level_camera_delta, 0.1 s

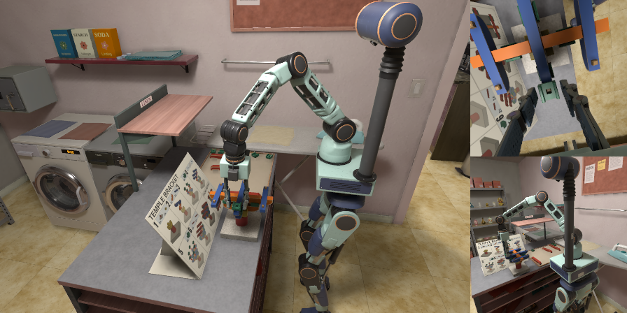R -15 643 783, 0 100 0, 98 0 -19, 46. Base. Camera 844, -2 50 87, 100 3 0

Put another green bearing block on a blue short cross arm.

R500487502 B500500500
